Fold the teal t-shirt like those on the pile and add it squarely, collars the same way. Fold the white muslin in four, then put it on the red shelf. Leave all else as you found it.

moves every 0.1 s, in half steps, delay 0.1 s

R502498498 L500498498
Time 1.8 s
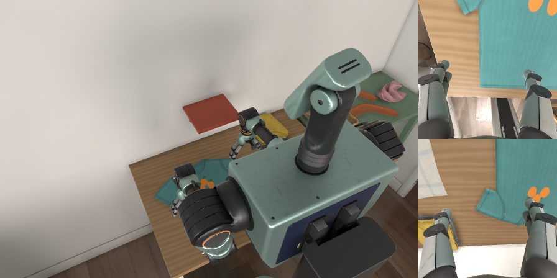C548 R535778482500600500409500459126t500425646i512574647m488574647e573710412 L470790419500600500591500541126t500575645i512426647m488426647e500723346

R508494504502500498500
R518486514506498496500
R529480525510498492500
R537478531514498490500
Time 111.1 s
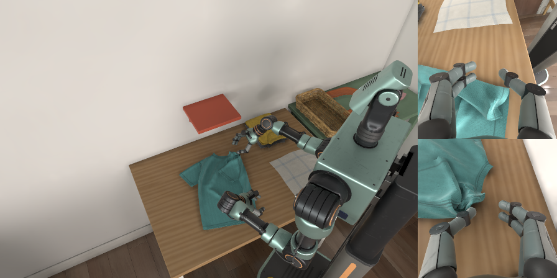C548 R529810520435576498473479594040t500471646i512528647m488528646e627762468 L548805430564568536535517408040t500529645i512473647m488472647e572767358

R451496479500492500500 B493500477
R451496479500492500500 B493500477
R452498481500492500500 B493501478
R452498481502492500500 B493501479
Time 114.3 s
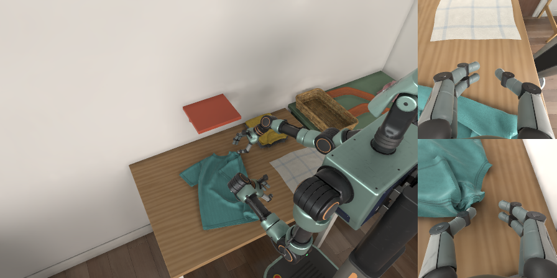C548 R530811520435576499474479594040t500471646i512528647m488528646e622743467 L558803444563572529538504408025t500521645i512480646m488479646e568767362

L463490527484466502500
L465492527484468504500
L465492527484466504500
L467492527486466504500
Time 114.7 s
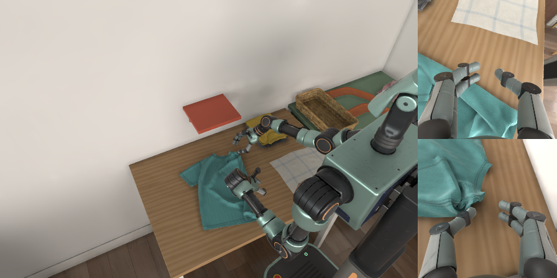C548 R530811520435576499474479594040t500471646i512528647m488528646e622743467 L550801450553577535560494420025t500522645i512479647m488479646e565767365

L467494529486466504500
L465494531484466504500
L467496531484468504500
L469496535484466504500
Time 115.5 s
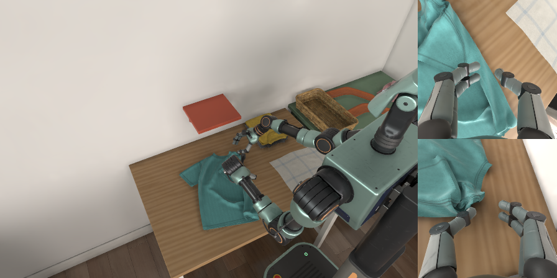C548 R530810520435576499474479594040t500471646i512528647m488528646e622744467 L535800465532587537591483462026t500522645i512479647m488479646e562765378

L471502541484466504500
L473504539486466504500
L471504541486466504500
L471506541484468504500
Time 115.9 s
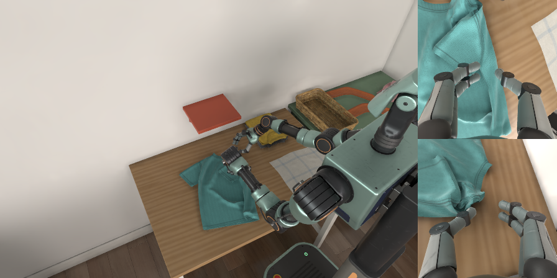C548 R530811520435576499474479594040t500471646i512528647m488528646e622744467 L528801474521592533598482488026t500522645i512479647m488479646e561762389

L471510543484468504500
L471512547484466504500
L473512545486466504500
L473512549486466504500
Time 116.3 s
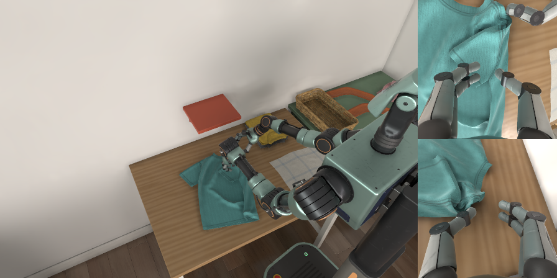C548 R530811520435576499474479594040t500471646i512528647m488528646e622744467 L521804483512596525598484514026t500522645i512479647m488479646e558757400

L475514545486468504500
L479514541488472504500
L485512532492480502500
L489506524494486502500
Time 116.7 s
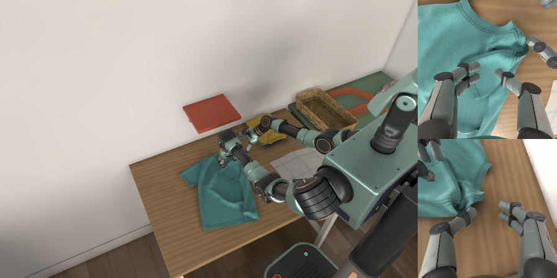C548 R530811520435576499474479594040t500471646i512528647m488528646e622744466 L516808493506598517592488536026t500522645i512479647m488479646e552747412

L496502512496492502500
hold
hold
hold
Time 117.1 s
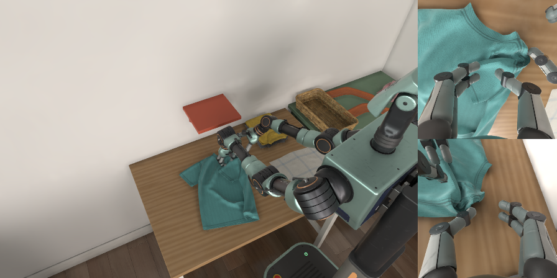C548 R530811520435576499474479594040t500471646i512528647m488528646e622744466 L515809496504599515590490541026t500522645i512479647m488479646e549742416

hold
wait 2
L502496496
hold
hold
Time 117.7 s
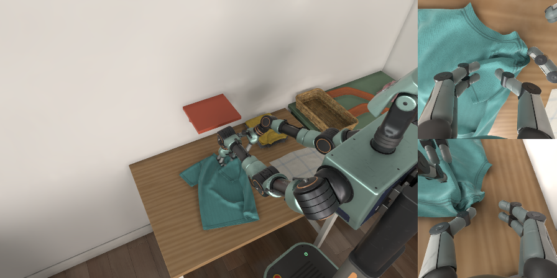C548 R530811520435576499474479594040t500471646i512528647m488528646e622744466 L515809495504599515591490541026t500522645i512479647m488479646e550743416

L502498498
hold
L502500502502498504500
L504506504504498512500
L504518504504500518500
L504530504503500520500
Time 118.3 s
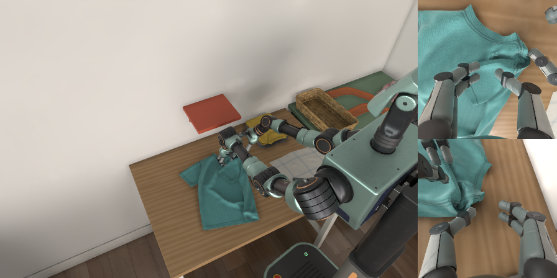C548 R530811520435576499474479594040t500471646i512528647m488528646e622744466 L515810496500599516591493542026t500522645i512479647m488479646e552744416

L504528502504500516500
L502514500
hold
hold
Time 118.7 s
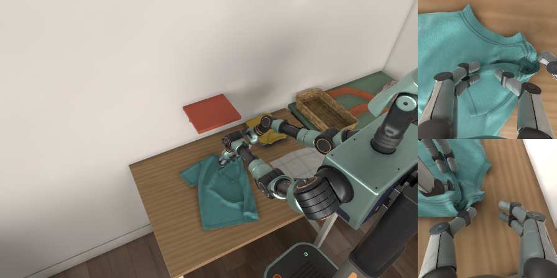C548 R530811520435576499474480594040t500471646i512528647m488528646e622744466 L515815497490598518591501542026t500522645i512479647m488479646e555745415

hold
L502500498
L502506498
L500510500
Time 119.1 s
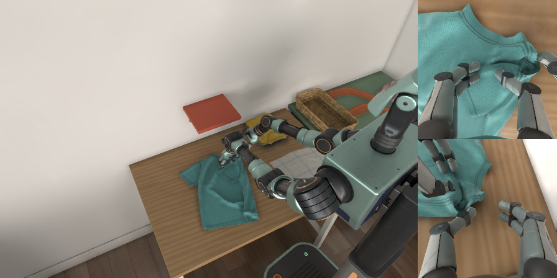C548 R530811520435576499474479594040t500471646i512528647m488528646e622744466 L515815497490598518591501542026t500522645i512479647m488479646e555745415

L498510500
L500512500
L500516500
L500520500500500500500m500498501
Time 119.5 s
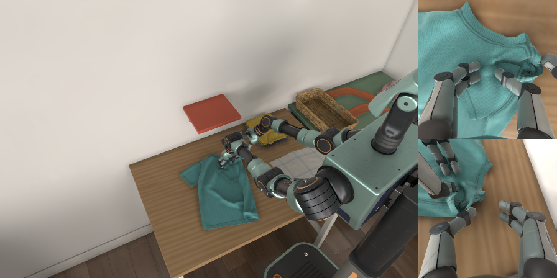C548 R530810520435576499474479594040t500471646i512528647m488528646e622744466 L515817498490598519591502542025t500522645i512479647m488480645e554744416

L500524500
L502528498t500501501m500497503
L502530496t500502501m500496503
L502532496m500496504
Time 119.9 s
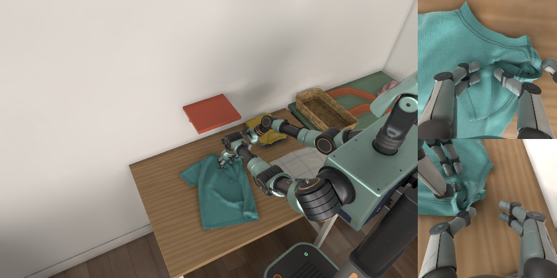C548 R531810520435576499474479594040t500471646i512528647m488528646e622743467 L515817498489598519591502542023t500520644i512479647m488481644e553742417

Lt500503502m500495504
L502534494t500504502
Lm500494505
Lm500493505
Lt500505502m500492505
Lm500491505
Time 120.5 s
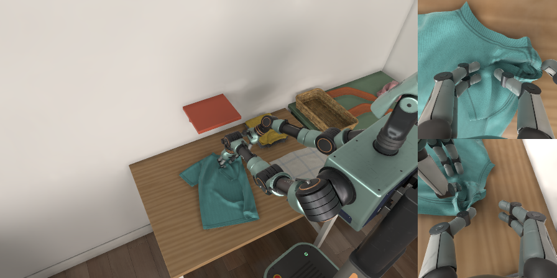C548 R531810520435576499474479594040t500471646i512528647m488528646e622743467 L514817499489598519591502542023t500521645i512479647m488482645e552742418

R500500504t500492500i500508500m500508500 Lt500505502m500490505
R502498506t500483500i500517500m500517500 L504536494t500505503
R506496508t500481500i500519500m500519500 Lm500489506
R506496508 Lt500506503m500488506
R506496508
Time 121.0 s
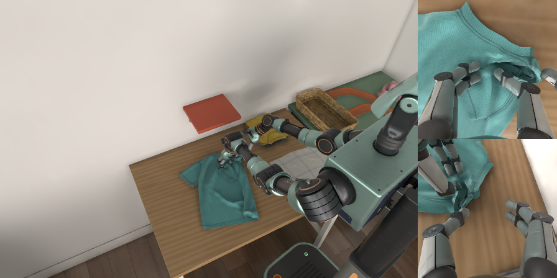C548 R532809520435576499474479594071t500455646i512543647m488543647e623744467 L514817499489598519591502542023t500521645i512479647m488482646e552741418

R506496508 Lm500487505
R506498510i500501500 Lt500507502
R506498510 Lm500486505
R504494510 Lm500485505
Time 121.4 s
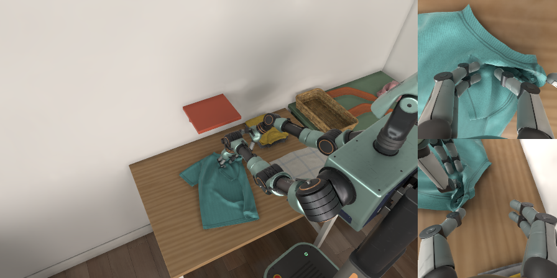C548 R534808522435576499474479594079t500452646i512548647m488547646e624745467 L514817499489598519591502542024t500521646i512479647m488481646e552741418

R506496508
R506496508 L502538492t500507501m500484505
R506496508
R506496508 Lm500484505
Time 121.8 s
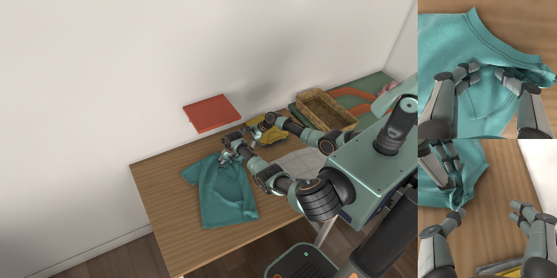C548 R535806523435576499474479594079t500451646i512548647m488547646e625746467 L514817499489598519591502542026t500523646i512479647m488481646e552741418

R506496508
R506494510t500499499 Lm500483505
R506494510 Lt500503501
R508496508 Lm500483505
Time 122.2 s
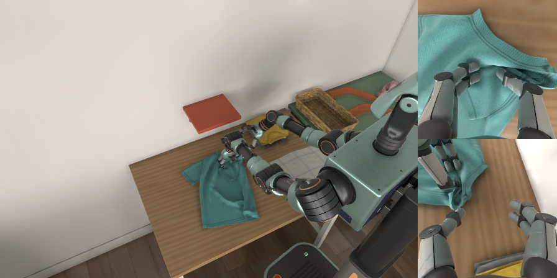C548 R537805524435576499474479594080t500451645i512548647m488547646e626746467 L514817499489598519591502542028t500525646i512479647m488480646e552741418

R510496508 Lt500498500i500502500m500497502
R510494510t500501500 Lt500494499i500504499m500503500
R510492512t500502500 Lt500491498i500506498m500505499
R510492512
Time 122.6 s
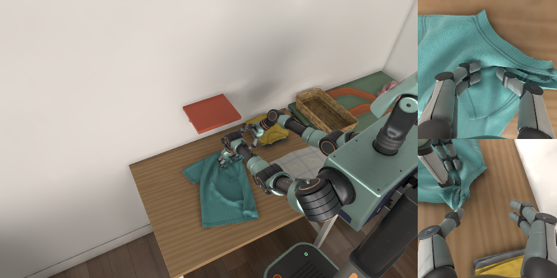C548 R538804525435576499475479594081t500450645i512548647m488547646e627747467 L514817500489598519591502542026t500524645i512482646m488482645e552741418

R512490512
R514488510t500503500 Li500501500
R514488510
R516488512 L500536484
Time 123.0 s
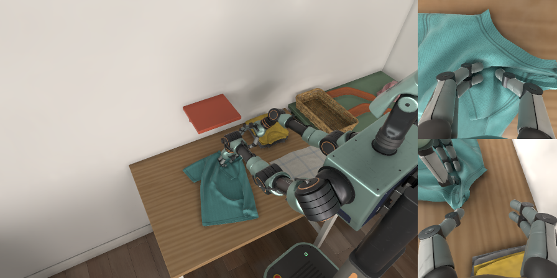C548 R539803526435576500475479595081t500450646i512548647m488547646e628748467 L515817500491597520591500541021t500523644i512485645m488485643e552741418

R516488514t500504500
R518486514
R518486514
R518486514 L497538480
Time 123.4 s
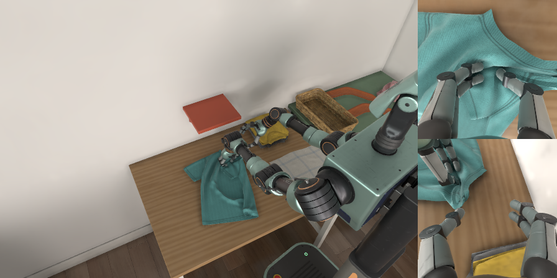C548 R540802527434575500476479595080t500450646i512548647m488547646e629749467 L515817501491597521591499541021t500524645i512485645m488487643e552741418

R516486514t500505499
hold
hold
R500500502500498500500
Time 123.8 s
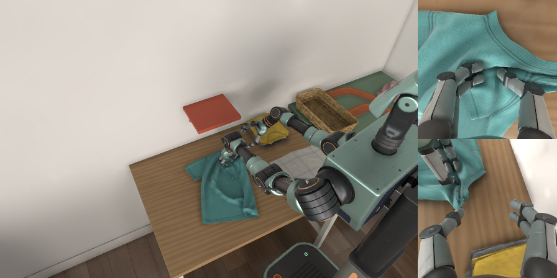C548 R541802528434575500476479595080t500450646i512548647m488547646e630749467 L515817501492597522591498541022t500526645i512485645m488488643e552741418

Rt500505499
R504494504498496498500t500505499
hold
hold
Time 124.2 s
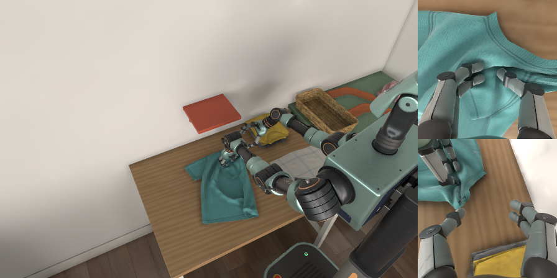C548 R541802527434575501477478595079t500451646i512548647m488548646e630749466 L515817501491597522591499541022t500526645i512485645m488488643e552741418

R506494506t500504499
hold
R506494508498496498500t500500499i500503500m500503500
R508492508498494496500t500490500i500512500m500512500 L495540478
R510490506t500481500i500520500m500520500
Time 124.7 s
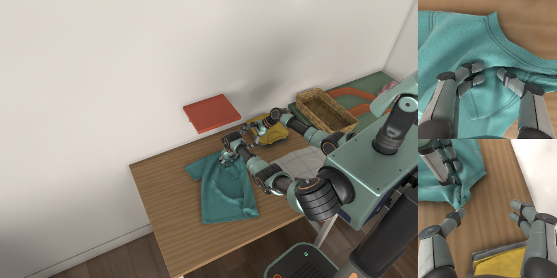C548 R541802527434575500476479595081t500451645i512549647m488549646e630749466 L515817501492597522591499541022t500526645i512485645m488488643e552741418

R512490506t500474499i500519501m500519501
R514492506t500479498i500514500m500513501
R514492506t500486498i500509499m500509499
R514492504t500490496m500505499
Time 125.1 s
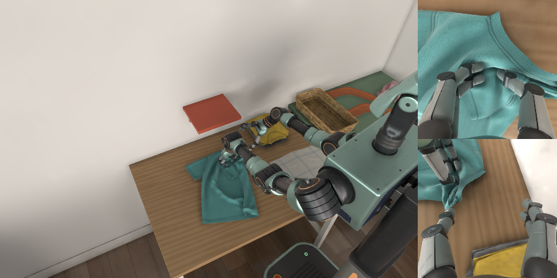C548 R542802527434575501476478595122t500431647i512570647m488570647e630749466 L515817501492597522591498541022t500526645i512485645m488488643e552741418

R516492502t500491496
R516492502t500491497
R516492504t500491497
R518492506t500492497
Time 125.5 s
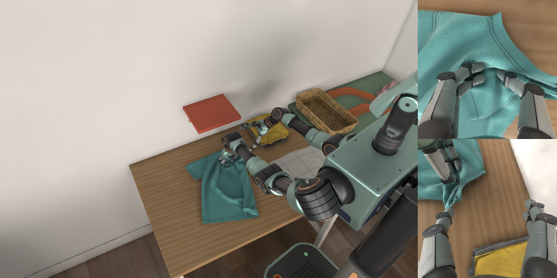C548 R542801527434575502477478595126t500431647i512574646m488574646e631751465 L515817501492597522591498541022t500526645i512485645m488488643e552741418

R520492505
R520490505
R520490505t500490496
R520490507t500489496 L495538478
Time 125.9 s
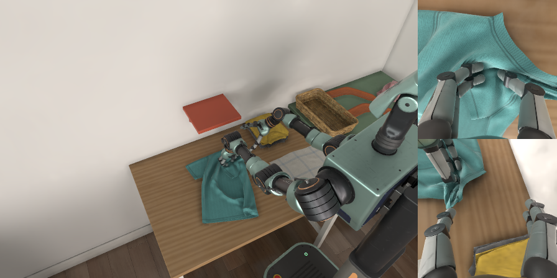C548 R544801527434575502478477595124t500433648i512574646m488574646e632752464 L515817501493597522591498541023t500527645i512486645m488489643e552741418

R520490507
R520490507t500488495
R520490505 L491538478
Rt500488495
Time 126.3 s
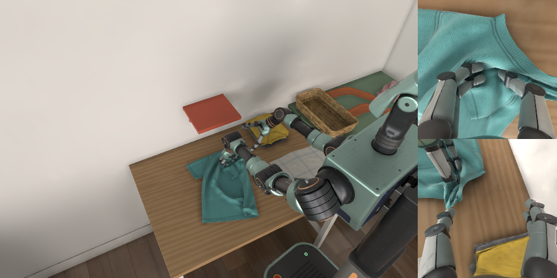C548 R545801527434575503478477595125t500432648i512574646m488574646e633752463 L516817501493597522591497541024t500528645i512486645m488489642e552742418

Rt500487495
hold
Rt500487495
hold
Rt500487494
hold
R516492506496490494500t500486494
R518492506496490492500
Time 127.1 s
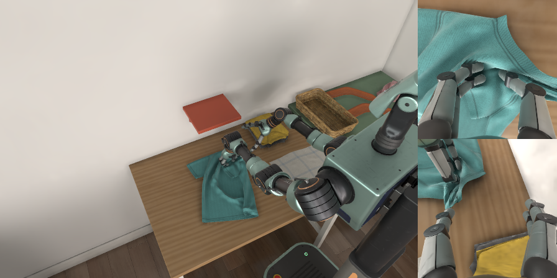C548 R545800527434575503479477595126t500430647i512574646m488574646e634753463 L516817501493597522591497540024t500529645i512486645m488490642e552742418

R520496505498490488500
R520498505498490484500
R518502502498490482500t500487494
R518502502500490482500t500486494
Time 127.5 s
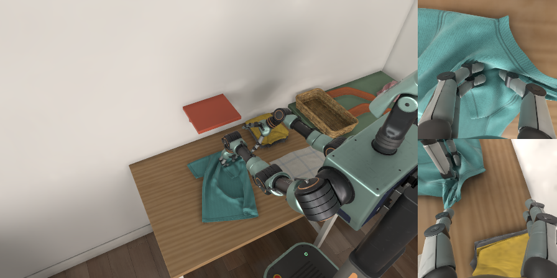C548 R546801527437578506478476595126t500429647i512574646m488574646e633753462 L516817501494597522591497540025t500530645i512486645m488490642e552742418

R518504502501492480500
R518506502501492480500
R518508500503490480500t500486493
R518510500503490478500
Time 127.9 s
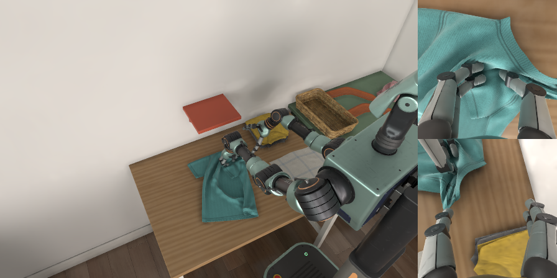C548 R547803526445583510478474594126t500428647i512574646m488574646e630752460 L516817501494597522591497540025t500530645i512486645m488490642e552742418

R518510500503490478500t500486493
R518510500503490480500
R516512500503490478500
R516512500503492478500
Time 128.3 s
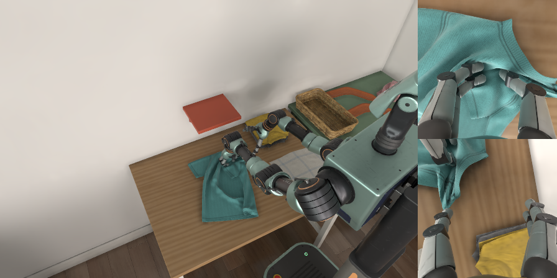C548 R547806526453587514476473593126t500428646i512574646m488574646e628752459 L516817501494597522591497540025t500530646i512486645m488491642e552741418

R516512500503490478500
R516512500503490480500
R516510500502490482500
R516510500500490484500
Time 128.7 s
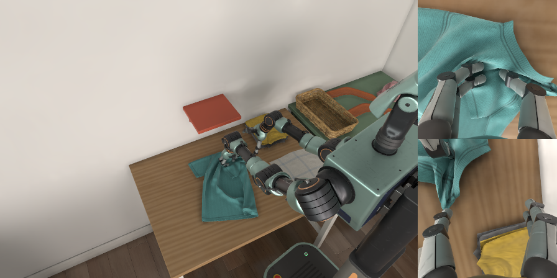C548 R547808525461591517475472593126t500427646i512574646m488574646e625750458 L516817501493597522591497541025t500530646i512486645m488491642e552741418

hold
hold
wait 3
L489538480
L487542480
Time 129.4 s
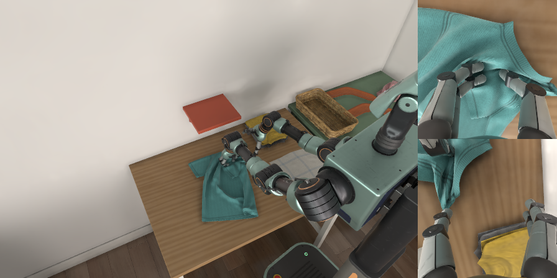C548 R547809525463591517474472593126t500427646i512574646m488574646e623749458 L516817501493597522591497541025t500530646i512486645m488491642e552741418

Rt500488495 L487544480
L487544480
hold
L487546480
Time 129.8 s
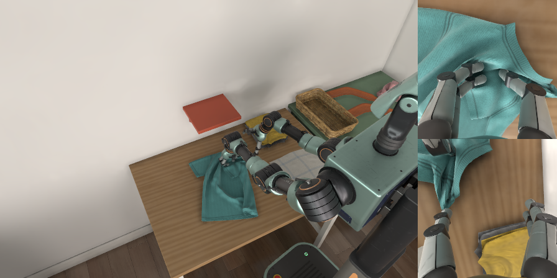C548 R548808525463591517474472592126t500426646i512574646m488574646e623749458 L516818501494597522591497540024t500530645i512486645m488491642e551740419

hold
Rt500488494
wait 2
Rt500487494
hold
R522502507t500487493
R530498509496488496500
R530498509494488498500
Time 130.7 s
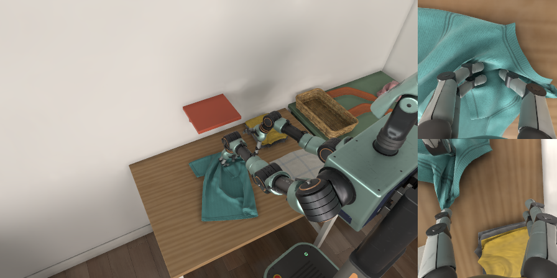C548 R548808525463591518474472592126t500426647i512574646m488574646e624749458 L516818501494597522592497540024t500530645i512486645m488492641e551740419

R526496507492486500500t500485492
R524492507490484500500t500484492
R526492507490484502500t500483492
R526490509490484502500
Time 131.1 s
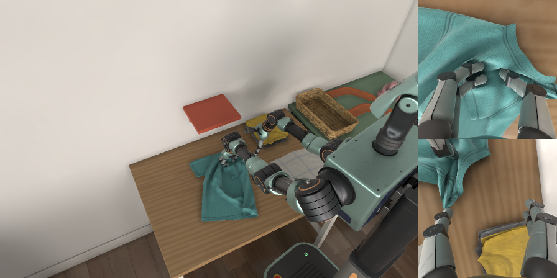C548 R549806525457589514475474593126t500428646i512574646m488574646e627751458 L516818501494597522592496540025t500531645i512486645m488492641e551740419

R524488507488484502500
R524486507488482502500
R524484505488482504500
R522484505486482504500t500481491
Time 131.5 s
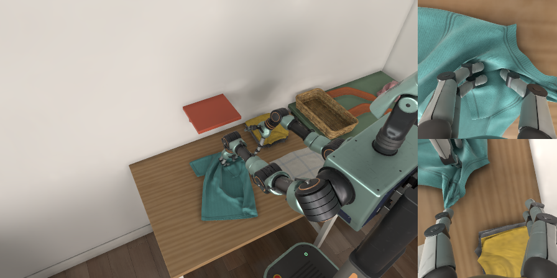C548 R550804525449586508476476594126t500429647i512574646m488574646e630752460 L516818501495597522592496540026t500532645i512486645m488493641e551740419

R512480502486484508500t500496498
R498486502488488508500t500509504 L495546478
R492488500490492508500t500512506 L493548478
R490488498490494510500t500509504 L493550478t500495500
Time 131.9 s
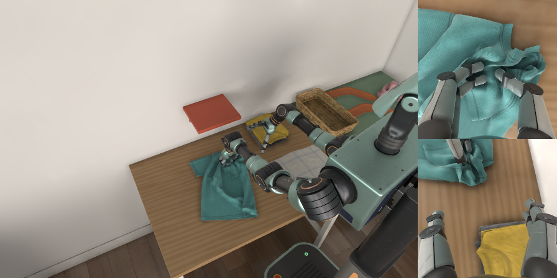C548 R554800525444583498469482594126t500416641i512574646m488574646e634752464 L516818502492597522591498541016t500522643i512486645m488492641e551740419

R492490500490496512500 Lt500497501i500499501m500492505
R492490502490498512500 L495550478m500491505
R492490502492498510500 Lt500498501i500498500
R492494500494498506500 Li500499500
